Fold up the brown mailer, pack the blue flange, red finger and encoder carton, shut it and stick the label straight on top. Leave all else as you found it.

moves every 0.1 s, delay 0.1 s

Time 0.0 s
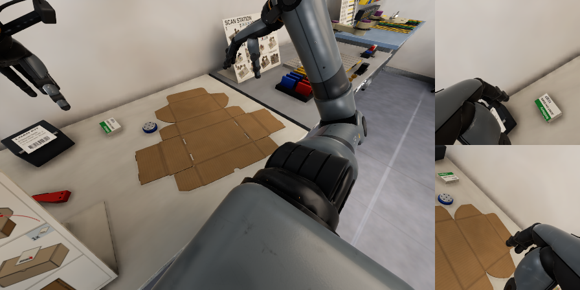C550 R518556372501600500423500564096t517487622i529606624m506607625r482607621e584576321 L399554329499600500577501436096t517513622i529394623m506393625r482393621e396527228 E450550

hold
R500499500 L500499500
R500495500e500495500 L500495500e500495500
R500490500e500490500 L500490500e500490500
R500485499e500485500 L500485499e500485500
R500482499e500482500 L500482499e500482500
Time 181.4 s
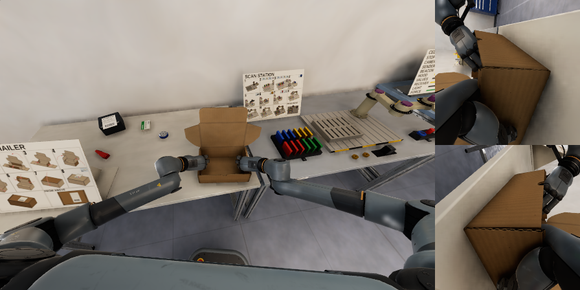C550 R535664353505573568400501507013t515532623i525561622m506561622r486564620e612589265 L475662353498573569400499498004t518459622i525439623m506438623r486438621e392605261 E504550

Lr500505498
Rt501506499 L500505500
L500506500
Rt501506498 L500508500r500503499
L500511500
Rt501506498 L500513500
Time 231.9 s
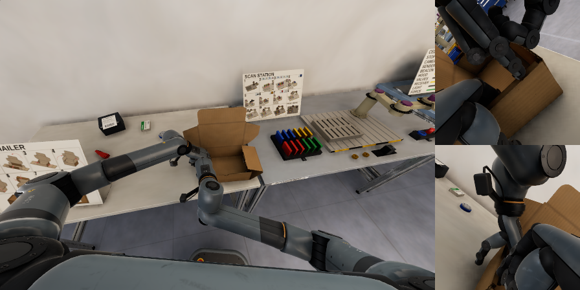C550 R481648334492592539483460590000t524544581i523547624m506544575r487540567e571624257 L475665352492599510401493492035t516479623i526427625m506427625r485427621e397593285 E504550

R503516501
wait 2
R502515501
R502513501
R501510501e500498503
R501507501
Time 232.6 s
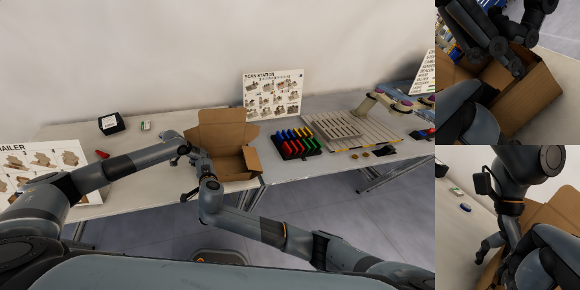C550 R482648334492592538483461590000t524544581i523547624m506544575r487540567e571624257 L475665352492599510401493492035t516479623i526427625m506427625r485427621e397593285 E504550

R501504500
R501501500
R501498500
R501496500
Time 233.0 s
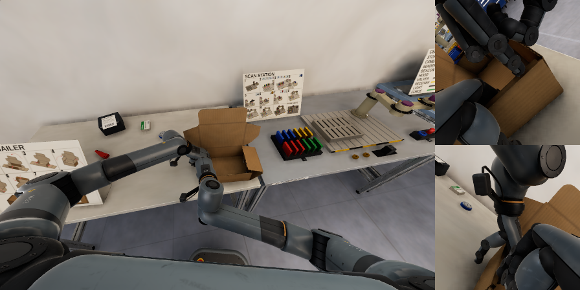C550 R482648333493593537483462591000t524544581i523545623m506544575r487540567e571624257 L475665352492599510401493492035t516479623i526427625m506427625r485427621e397593284 E504550

R501495500i500498499
R500496500i500501501
hold
Ri500502501
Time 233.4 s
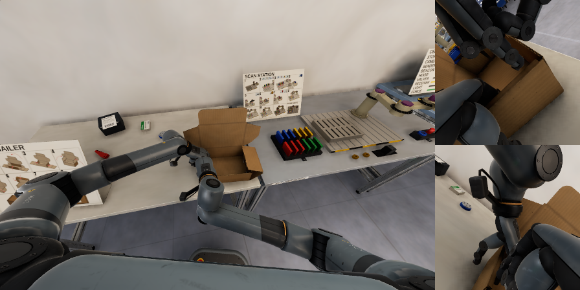C550 R482646333493593537483463591000t524544581i523546623m506544575r487540567e571624258 L475665352492599510401493492035t516479623i526427625m506427625r485427621e397593284 E504550

Ri500501500
hold
hold
Ri500501500
hold
R501500499
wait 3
R503492498 Lt500495500i500505500m500505500r500505500
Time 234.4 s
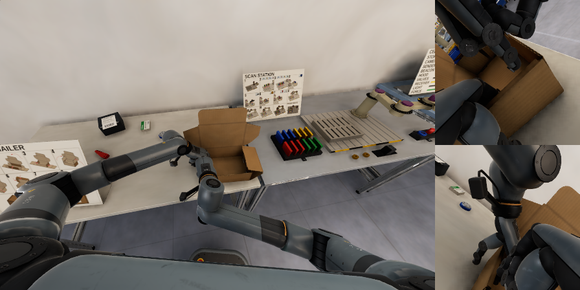C550 R482646333493593537483463591000t524543581i523547624m506544575r487540567e571624257 L475665352492599510401493492035t516479623i526427625m506427625r485427621e397593284 E504550

R509483497500499500500
R522479498499492500500 Li500505500m500505500r500505500
R534479502498484499500e549480502 Lt500496500i500505500m500505500r500506500
R545481506497476498500e567464505 Li500505500m500505500r500505500
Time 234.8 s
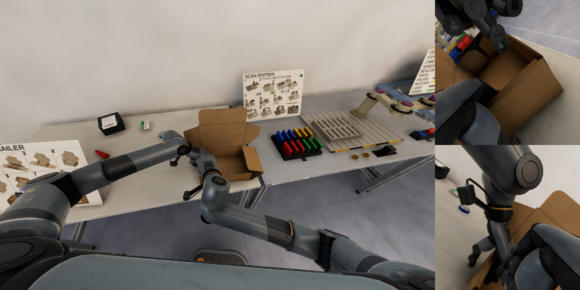C550 R487640332492593536478463590000t524543581i523547624m506544575r487540567e577622257 L475665352492599510401493492026t516475623i525432625m506432625r486432621e397593284 E504550

R551484510497471498500e575446505 Lt500496500i500505500m500505500r501506500
R551487512498468499500e572429505 Lt500496500i500505500m500505500r501506500
R547488514499469500500e560418507 Lt500496500i500505500m500505500r501506500
R537491514500476501500 Lt500496500i499505500m500505500r501506500
